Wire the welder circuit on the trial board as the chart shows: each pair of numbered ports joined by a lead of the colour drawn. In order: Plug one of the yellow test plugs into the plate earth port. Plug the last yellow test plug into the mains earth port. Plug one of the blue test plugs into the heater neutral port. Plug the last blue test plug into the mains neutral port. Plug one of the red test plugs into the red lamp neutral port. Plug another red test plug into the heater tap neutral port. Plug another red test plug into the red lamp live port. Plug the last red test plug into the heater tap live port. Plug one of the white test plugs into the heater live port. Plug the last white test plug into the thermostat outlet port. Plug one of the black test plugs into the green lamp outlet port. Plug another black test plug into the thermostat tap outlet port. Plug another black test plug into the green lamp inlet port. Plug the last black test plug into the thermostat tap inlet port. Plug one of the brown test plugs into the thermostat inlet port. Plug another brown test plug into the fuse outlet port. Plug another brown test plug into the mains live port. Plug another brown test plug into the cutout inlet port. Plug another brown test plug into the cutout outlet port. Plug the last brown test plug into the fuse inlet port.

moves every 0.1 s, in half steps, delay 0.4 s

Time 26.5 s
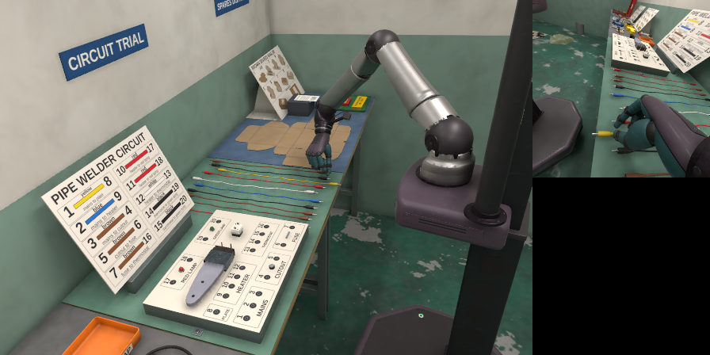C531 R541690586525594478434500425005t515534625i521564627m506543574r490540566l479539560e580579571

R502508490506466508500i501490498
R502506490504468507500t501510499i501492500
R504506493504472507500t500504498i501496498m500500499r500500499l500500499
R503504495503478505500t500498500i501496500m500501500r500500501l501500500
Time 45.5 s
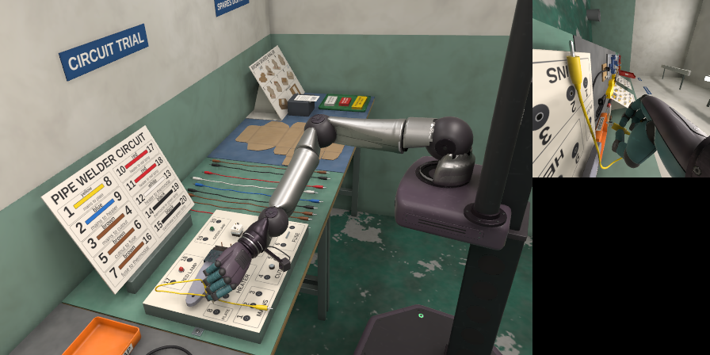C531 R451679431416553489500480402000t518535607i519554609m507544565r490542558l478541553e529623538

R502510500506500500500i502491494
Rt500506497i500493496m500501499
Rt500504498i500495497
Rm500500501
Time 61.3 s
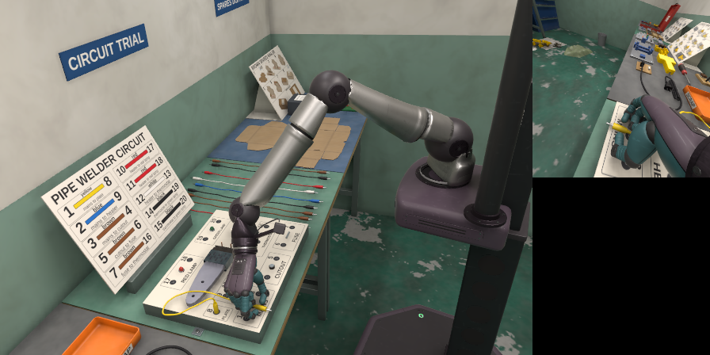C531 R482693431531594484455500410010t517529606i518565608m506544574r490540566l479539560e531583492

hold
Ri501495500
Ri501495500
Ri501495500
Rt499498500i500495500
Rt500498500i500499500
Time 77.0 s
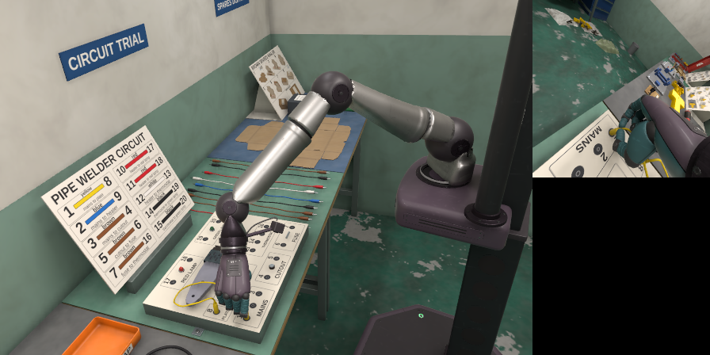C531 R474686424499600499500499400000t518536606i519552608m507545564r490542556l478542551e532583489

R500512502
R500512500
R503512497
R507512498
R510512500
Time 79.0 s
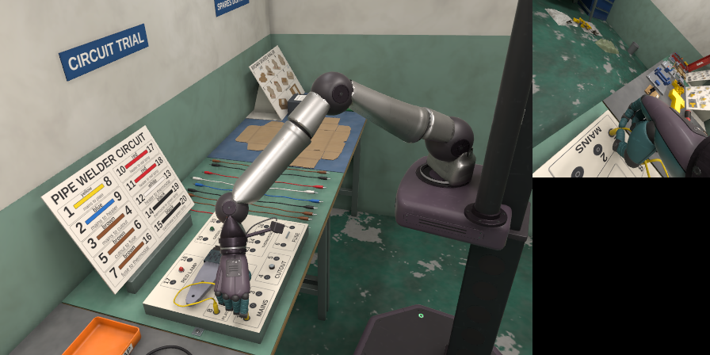C531 R474686424500600499499499400000t518536606i519552608m507545563r490543556l478542551e532583489

R504480499t500499500m500500506r500500502
R504462499r500500502
R502436499i500499500r500500502
R502418500m500500499
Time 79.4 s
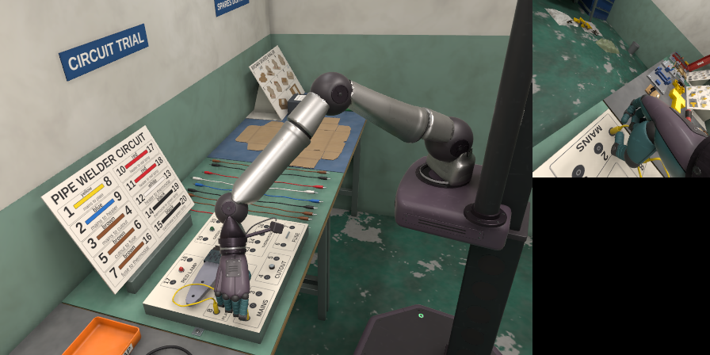C531 R474686424500600500499500400011t517528607i517566607m506544572r490541563l479539558e532583489

R502416500r500499501
R502432500m500500498r500499501
R502458500
R502478500
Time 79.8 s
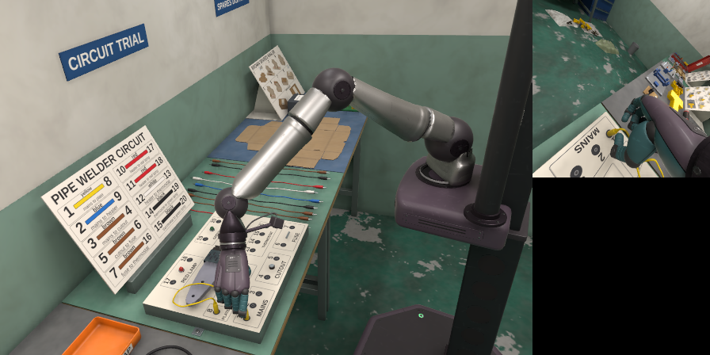C531 R474680424500600500499500400012t517528607i517566608m506544577r490541565l478539559e534578489

hold
hold
hold
hold
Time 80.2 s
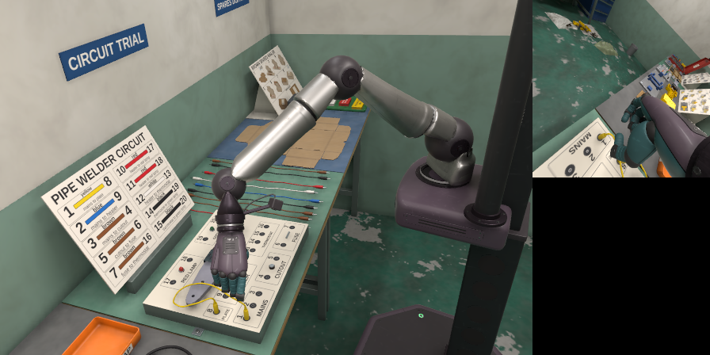C531 R474669424500600500499500400011t517528607i517566608m506544575r490540566l478539559e537574489

R509498521500502500500t500505500i501495500
R517498548500504500500
R528496585500506498500i501495500e519466546
R538496613499508496500i500495500e528458561
R544494629500510494500t500501500i500495500
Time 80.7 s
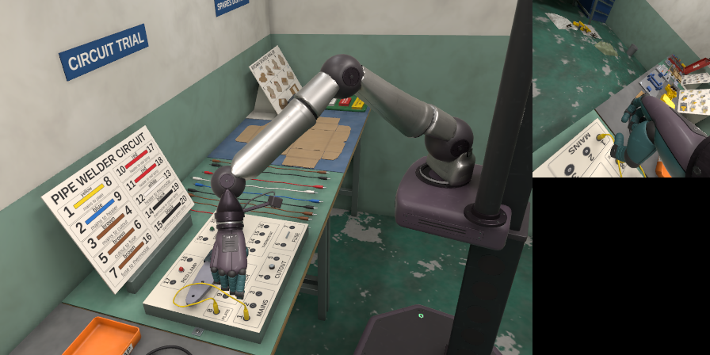C531 R474669424500600500499500400011t517528607i517565608m506544575r490540566l478539559e537573490

R545496635500510494500t500502500
R545496635500510494500t500503500
R544496637499510496500t500503500
R546496637500510494500t500500499i500498499
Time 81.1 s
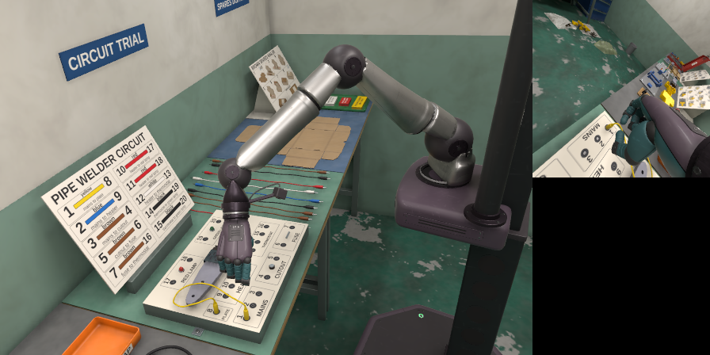C531 R478669438501600499496500400003t517533607i518559608m506544575r490540566l478539559e542566499

R546494637500510494500t500503497i501494497m500500498r500500498l501501498e539472559
R547494635500508494500t500500499i500498499m500500499r500501500l501500500e538476553
R545496635500510494500t501504498i501497498m500500498r500500499l500500499e537480550
R546496637500510494500t500500502i499503502m500500501r500500501l500500501e537484550
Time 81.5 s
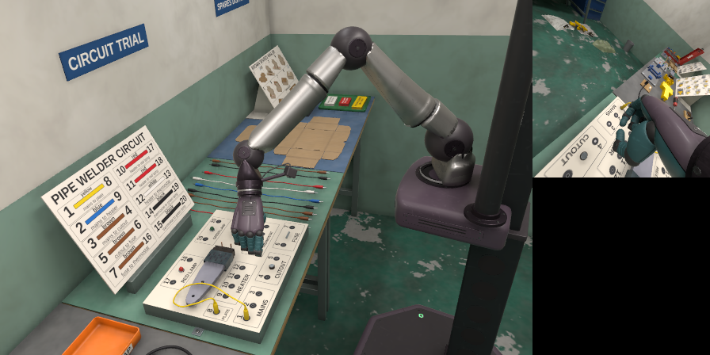C531 R485668460504600499490499401000t518536607i518556608m506544574r490540566l478539559e548560512

R544496637500510494500e535488548
R546496637499510496500e533490548
R547496635500510494500
R547496635500510494500
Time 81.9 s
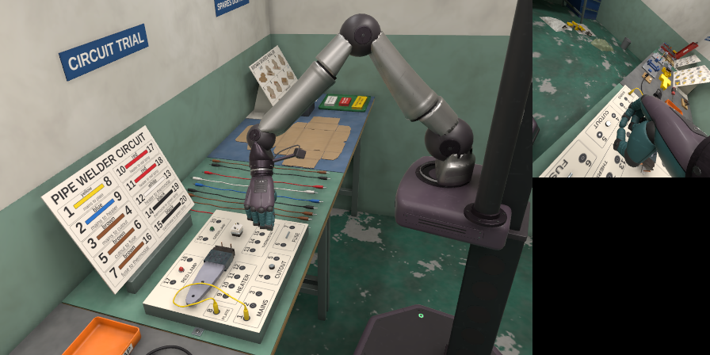C531 R492667483507600498484499401000t518538605i519553606m506544573r490540565l479539559e555557521

R544494637500510494500
R544496637499510496500
R544496637499510496500
R546496637500508494500
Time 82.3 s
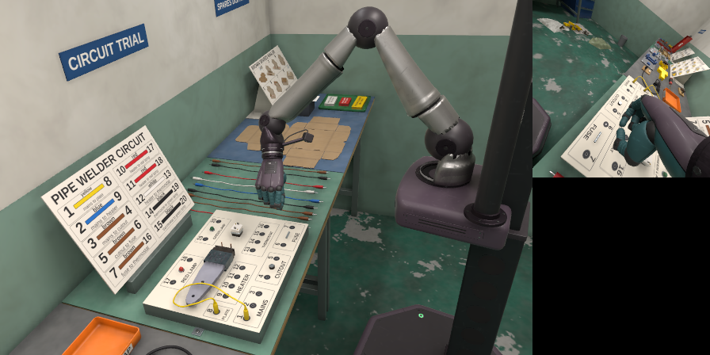C531 R500667505510599496478499402000t518537607i519556608m506544574r490540566l479539559e561555529

R545498635500508494500e512516542
R544512630500508494500e505524545
R542532620499508496500e498534549
R539558598501508496500
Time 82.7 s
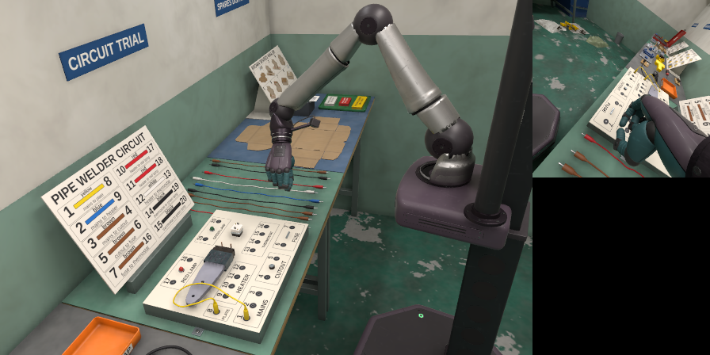C531 R507666528513599495472499404000t518537607i519556608m506544574r490540566l479539559e565556537

R533582574
R527600548500502498500
R521606530
R516594518
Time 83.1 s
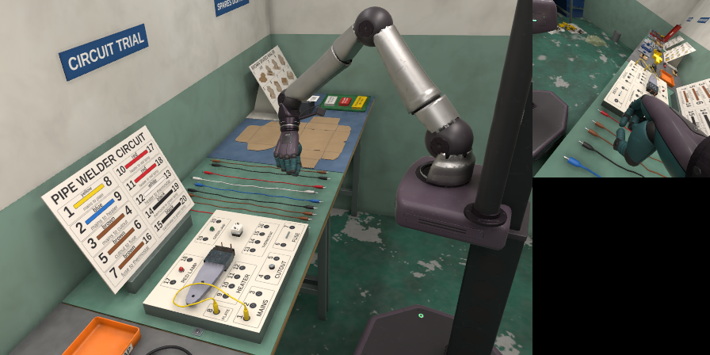C531 R514669549515599494468499405000t518537607i519556608m506544574r490540566l479539559e565561545

R514572512
R509542506
R506520501
hold
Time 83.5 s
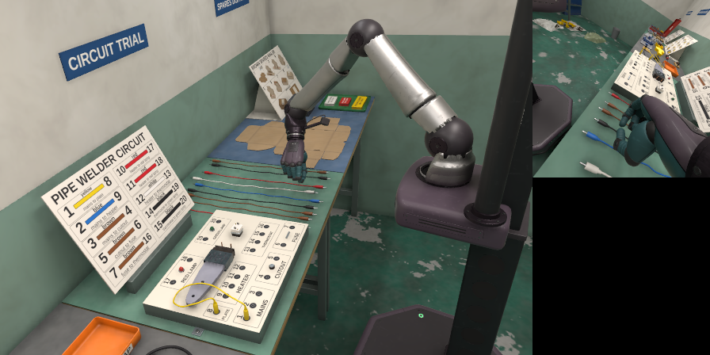C531 R518685558517598493466499406000t518537607i519556608m506544574r490540566l479539559e562571554

hold
hold
hold
hold
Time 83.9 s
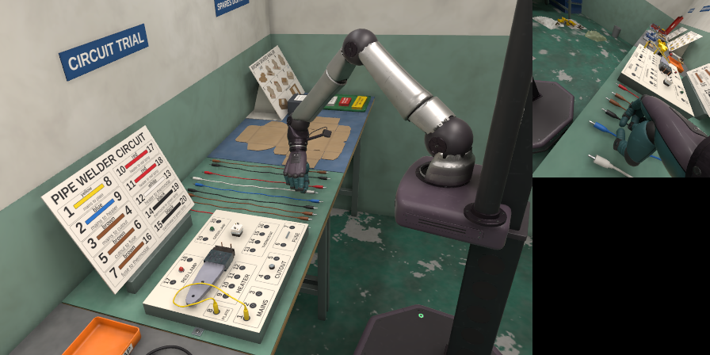C531 R520693559516598494466500406000t518537607i519556608m506544574r490540566l479539559e561574556

R500510500
R500522500
R500540500500502500500
R502548500
R507544498
R514534495
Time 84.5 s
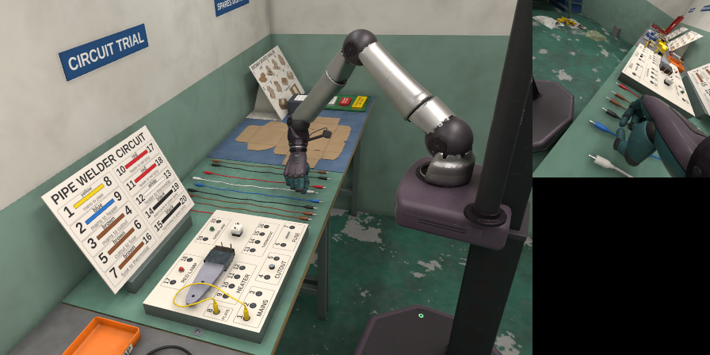C531 R519694559516598494467500406000t518537607i519556608m506544574r490540566l479539559e560575556

R525520490e500502502
R536510486
R545502484
R545498484
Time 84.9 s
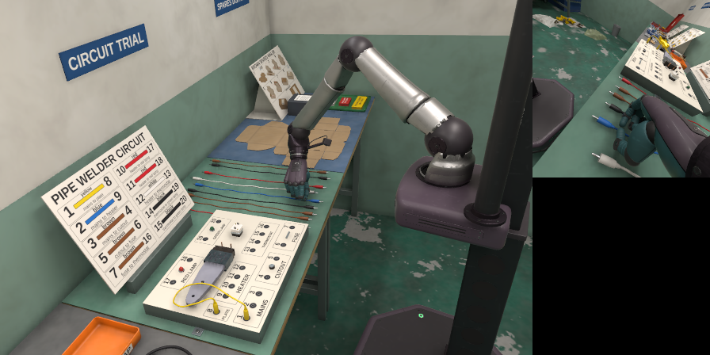C531 R520701559517598493466500406000t518537607i519556608m506544574r490540566l479539559e559580559

R541498485
R530498487
R521498491
Rt500501499i500500499
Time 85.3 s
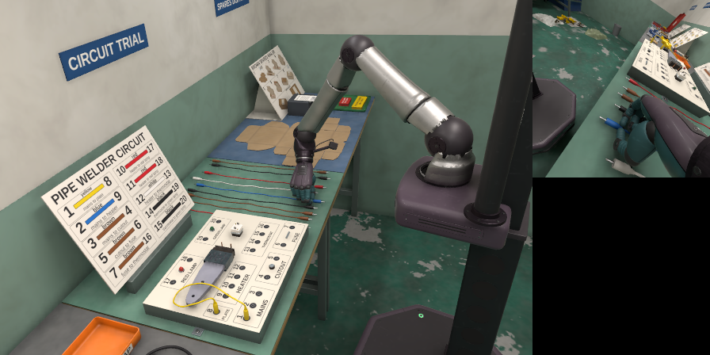C531 R526703556516598494466500406000t518537607i519556608m506544574r490540566l479539559e561578559

hold
hold
hold
R500498500t500494500i499507500
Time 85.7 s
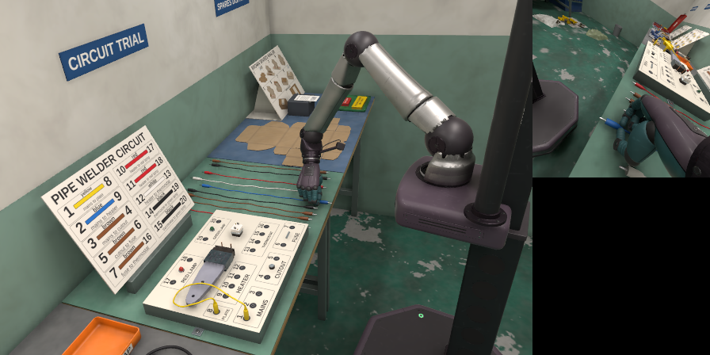C531 R530703555516598494466500406000t518537607i519556608m506544574r490540566l479539559e562576559

R498496501t500490500i499510500
Rt500492500i499508500
R500496500i500503500
R509498496498500491500
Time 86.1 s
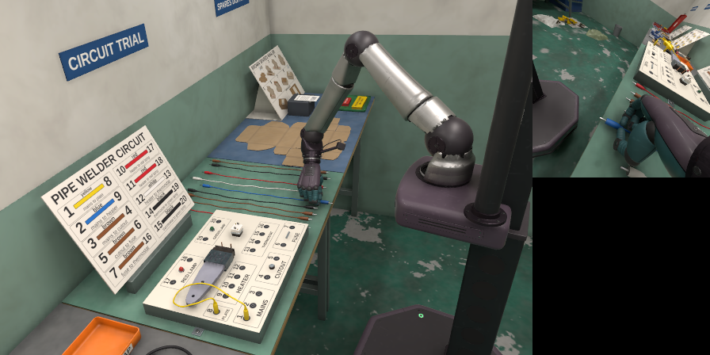C531 R530703555516598494466500406000t518537606i518558608m506544574r490540566l479539559e562576559

R516500492494498482500i500499500
R521502489492496475500
R521504489490496473500t500501500
R516508492
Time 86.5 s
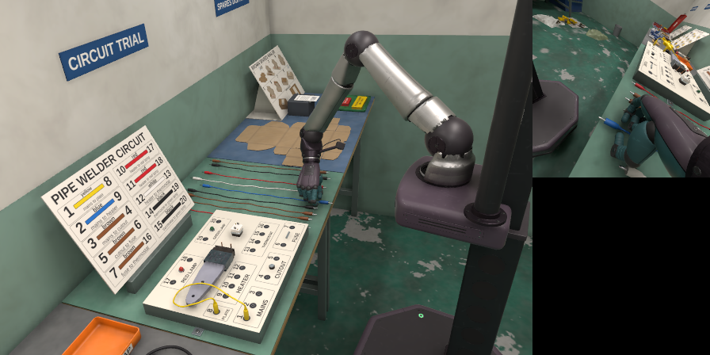C531 R530702555517598493466500406011t518529606i518565608m506544574r490540566l479539559e562576559

R509510496
R505508497499500496500
hold
hold
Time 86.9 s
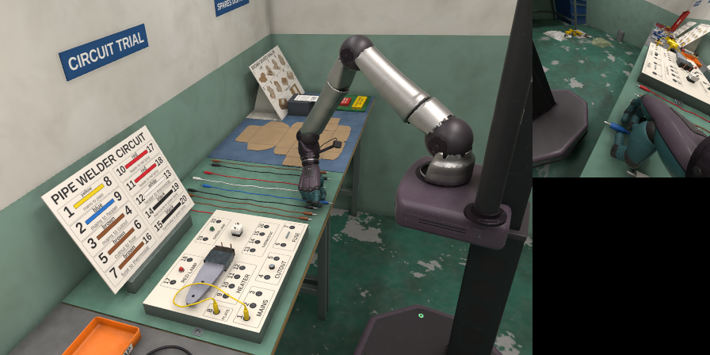C531 R534703553531595489467500405010t518529606i518565608m506544574r490540566l479539559e558579558

hold
Rt500504500i501495500
hold
Ri500495500
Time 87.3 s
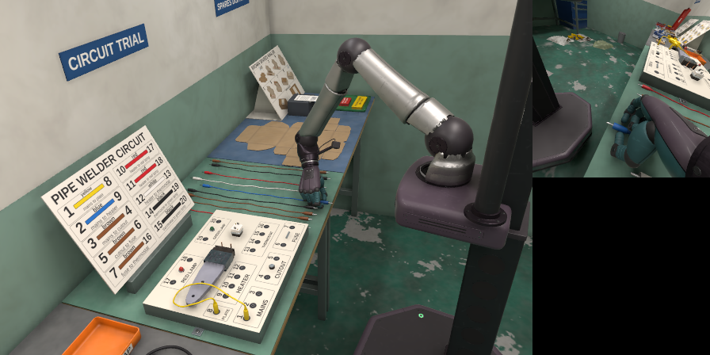C531 R534704553533594489467500405009t518530606i518565608m506544574r490540566l479539559e557580558

Rt499502500i500495500
Rt499502501
Rt499498501i500496501
Rt500497500
Rt500501499i500498499
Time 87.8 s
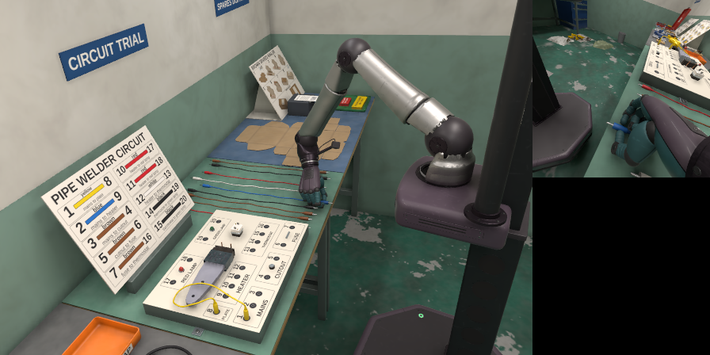C531 R534704553533594489467500405004t518533606i518559607m506543574r490540566l479539559e557581558

Rt501506498i501496497m500500497r500500497l500500498
Rt501509497i502494496l501500497
R502498500i501494497m500500497r500500497
R502492499i501493497m500500497r500500497l501501497
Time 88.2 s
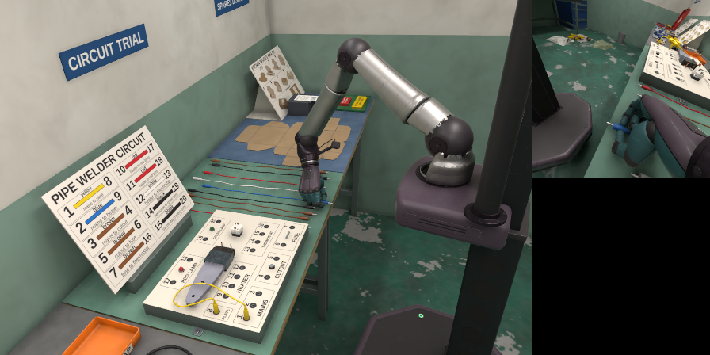C531 R534703553533594489467500405003t518532606i519556608m506543574r490540566l479539559e557580558

R502484499m500500497
R502478499t500504498i501495498m500500497r500500497l500500498
R502472500t500502499i500497499m500500497r500501497l500500498
R500470500m500500497
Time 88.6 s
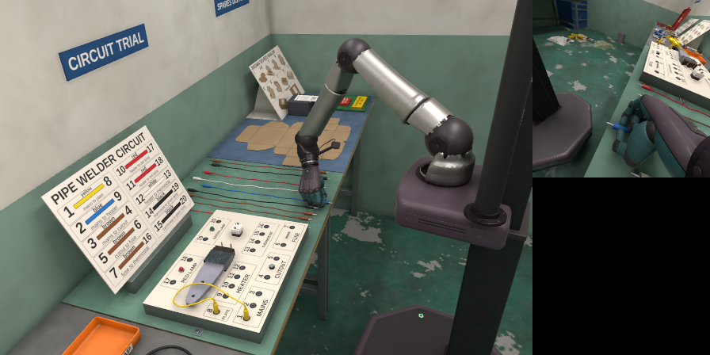C531 R534704553533594489467500405000t518535606i519555607m506543570r490540563l479539556e557580558

R500472500t500503499m500501498l500501499
Rr500501499
R502492499
hold
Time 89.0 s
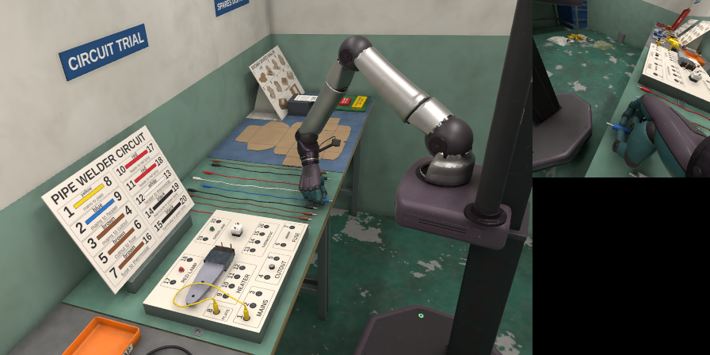C531 R534700553533594489467500406000t518535606i519555608m506544566r490541559l479540553e559577557

hold
R502480499500498508500e508482492
R504456499502494517500
R504424499503490528500i500498499m500500501
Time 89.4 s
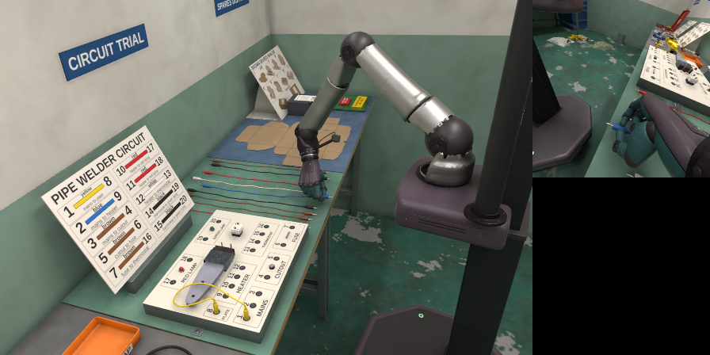C531 R534697553533594489467500405000t518534606i519555608m506544565r490542558l478541553e559576556

R506400500506488534500r500500501
R506386500504486540500l500500501
R508380500506484543500
R509380498506484543500
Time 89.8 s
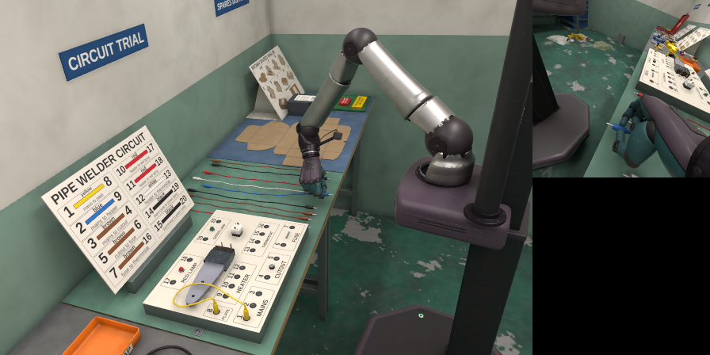C531 R534692553526596490470498405000t518534606i519555608m506544565r490542558l478541553e563570554

R509380498506484543500i501497498e583426438
R509380498506484543500e578434435
R508380500503484544500e575442432
R508380500503486544500l501500499
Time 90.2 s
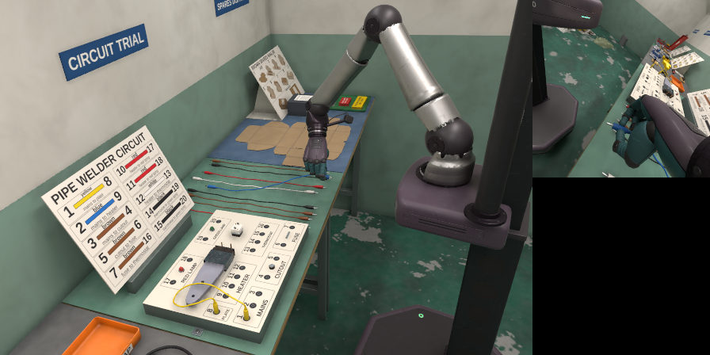C531 R534673553503600495479496402000t518535606i519555608m506544566r490542559l478541554e577555547

R508382500503486544500t500504498i500496498m500500499r500501499
R506382500506486543500m500500498r500501498l500501498
R506384500506484543500t501505497
R506384500506484543500t501506497i501495497m500500498r499501498
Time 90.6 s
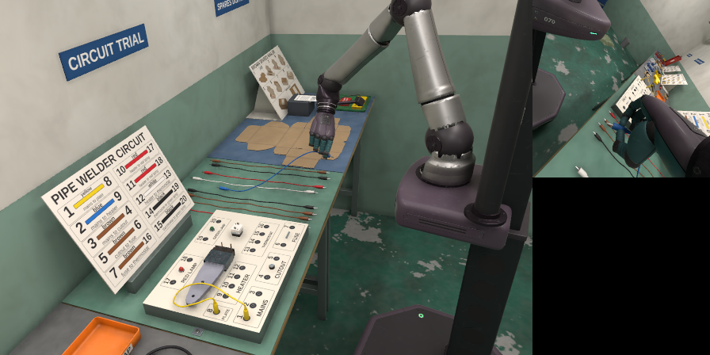C531 R534653553478597497489495401000t518535606i519555608m506544566r490542559l478541553e590544536

R508386500506484543500l500500499
R506404501503488536500t501506497i501494497e548488465
R502424500503490530500e554494491
R477448511500492525500e549504529
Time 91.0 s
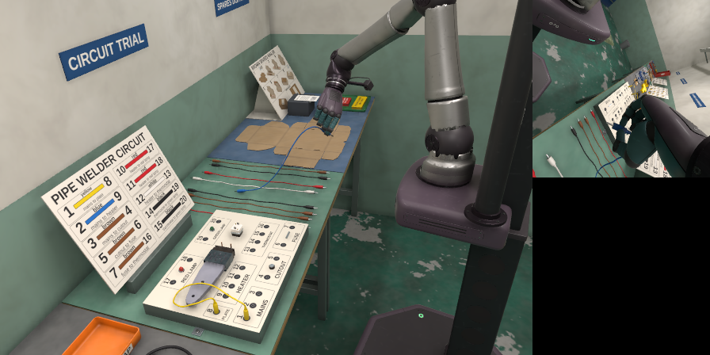C531 R534633553455589498499497400000t518535606i519555608m506544564r490543557l478542552e600539524

R445462523500492527500e530514561
R418474533497492528500t500504498i501496498m500501500e513526588
R404478538497492530500t500503499i501498499m500500501l501500501e504534600
R402478537497492530500i501497499m500500502r500499501e497542602
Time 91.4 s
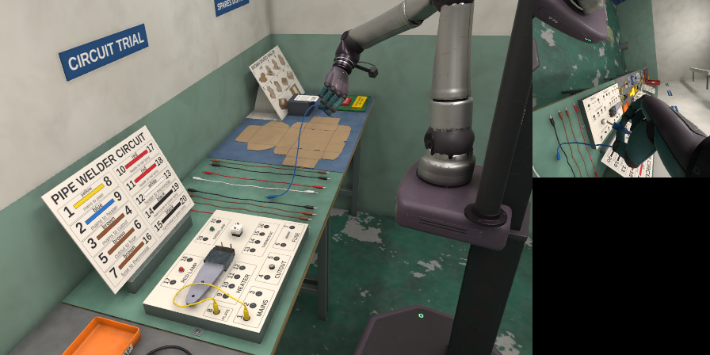C531 R533618553439579496505499400000t518535606i519555608m506544563r490543556l478542551e608537520

R402478537497492530500t500504499r500499502l501499502e493548601
R414480532498492526500t500505498i500496498r500499501l500500501e490546588
R430484526499494522500i500495497m500500499r500500499e490540572
R455478514t501506497i501494497l500501499e499528545
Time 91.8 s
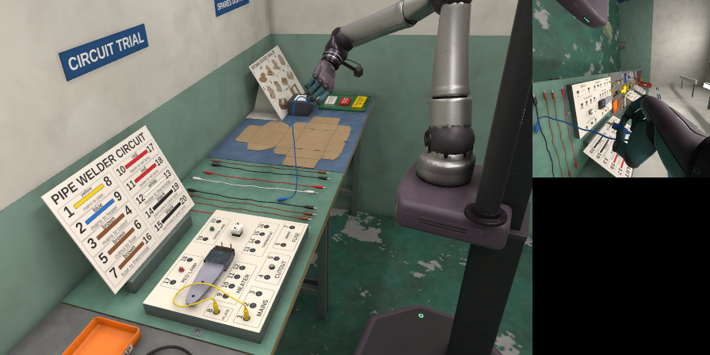C531 R518614559428569492510499401000t518535606i519555608m506545564r490543556l478542551e609542536

R480470507500500508500t501504498i501496498r500501499
R496462501t501503499i501497499l501500500
R500458498m500500502r500500501l501499501
R500456498r500499502
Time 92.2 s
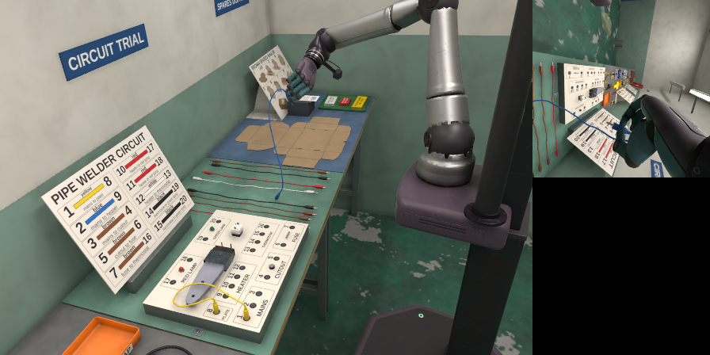C531 R505611564420559488515499401000t518535606i519555608m506545564r490542557l478542552e608549549

R500458498i500497498m500500502l500499502
R502468499
hold
hold
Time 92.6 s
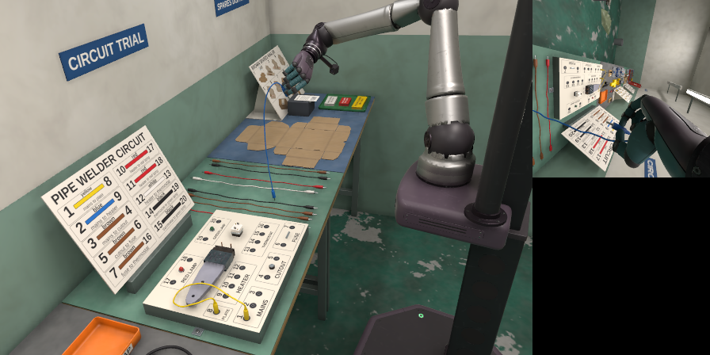C531 R504604564419558488514500401000t518535606i519555608m506545565r490542558l479541552e608549548

hold
hold
R502498499
hold
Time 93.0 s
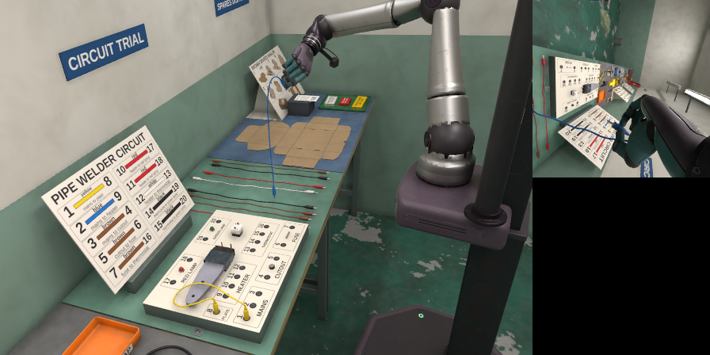C531 R504600564419558488514500401000t518535606i519555608m507545566r490542559l478540554e609548547

hold
hold
R501500496
hold
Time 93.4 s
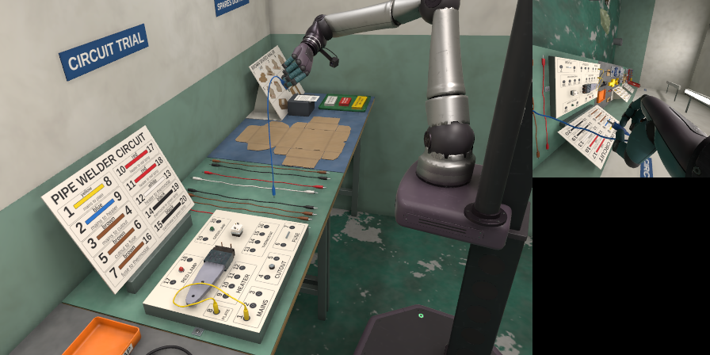C531 R504600564419557488514500401000t518535606i519555608m507545566r490542559l478540554e609548547

hold
R502498499
hold
hold
Re512510517
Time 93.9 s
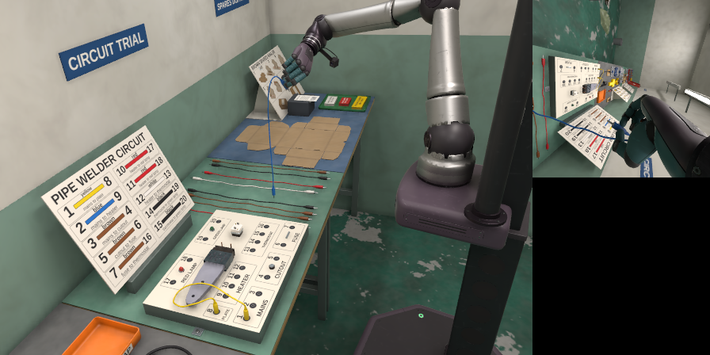C531 R504600564419558488514500401000t518535606i519555608m507545566r490542559l478540554e609548547

Re528524536
Re541536551
Re545546559
Re544552563
Re542560564
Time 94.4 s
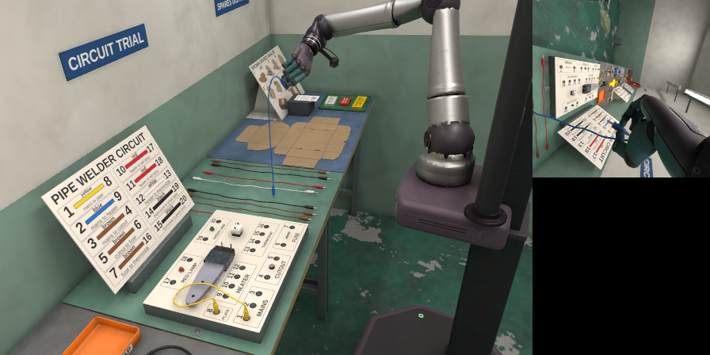C531 R504600564419558488514500401000t518535606i519555608m507545566r490542559l478540554e610549549

Re537566565
Re532570564
Re528576563
Re520580561
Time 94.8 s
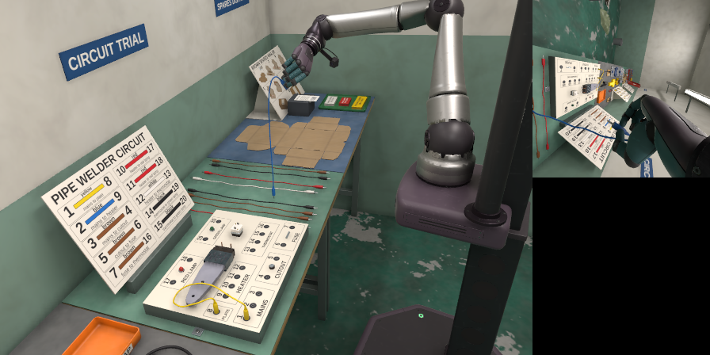C531 R504600564419558488514500401000t518535606i519555608m507545566r490542559l478540554e618558559

Re515566547
hold
hold
hold
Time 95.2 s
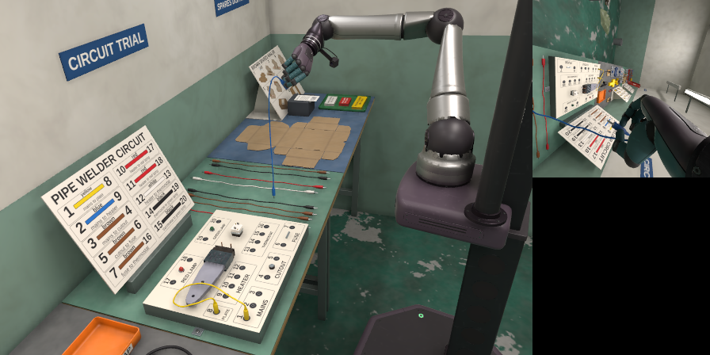C531 R504600564419558488514500401000t518535606i519555608m507545566r490542559l478540554e623570569

hold
R504472491500496500500
R508446484500494500500
R513424472500492500500
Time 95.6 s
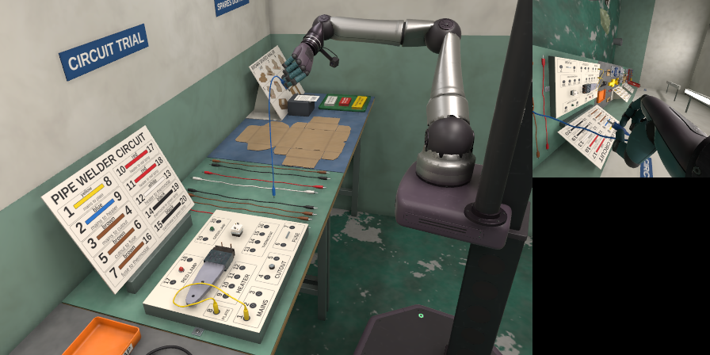C531 R504600564419557488514500401000t518535606i519555608m507545566r490542559l478540554e624575572

R518418461500490500500
R525418451500486500500
R527422441500482500500
R528442431500480502500
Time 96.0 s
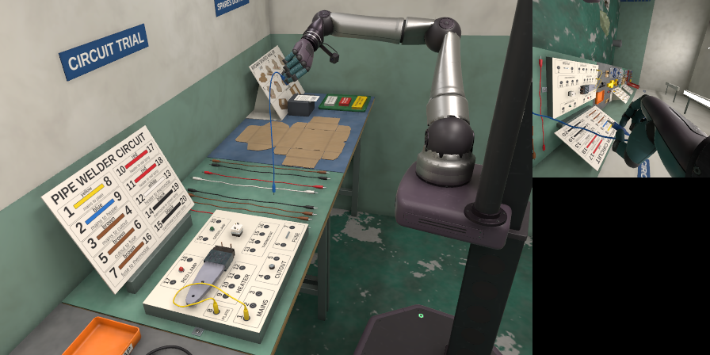C531 R505594562419557486517500401000t518535606i519555608m507545566r490542559l478540554e623572571

R529464418500480502500
R528484406500478500500
R526494395500478500500
R521498384500478500500
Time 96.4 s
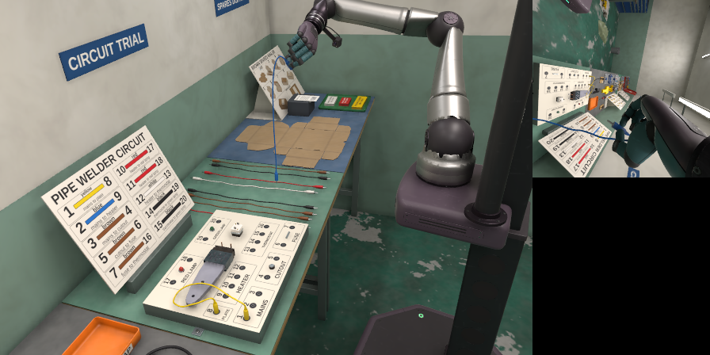C531 R509581553421557479525500403000t518535606i519555608m507545566r490542559l478540554e623568568

R517500372500478500500
R511498365500480500500e492480484
R505498363500482500500e484476482
R497498361500486500500t499504498m500499501r500500501e476472480
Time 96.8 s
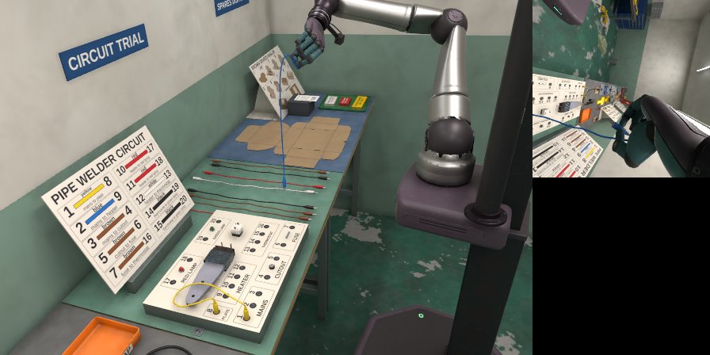C531 R513579536424557470537500407000t518535606i519555608m507545566r490542559l478540554e625566566

R489500361500490500500e466472479
R480500359500492500500e457468475
R473500359i501496498r500500499l501500499e450466471
R469498360t500505498i501495498m500501498r500500498e443464465
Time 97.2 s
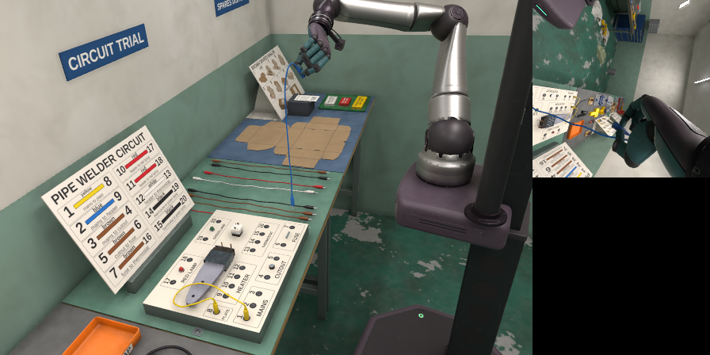C531 R514579514427558462546500411000t518535606i519555608m507544566r490542559l478540554e622563563

R466498362t501505497i501495497r500501498l500501498e438462460
R465498370t501506497i501494497m500501498r500501498e436464457
R467498376i501493496m500501498r500501498e439466456
R470498389l500500499e443470455
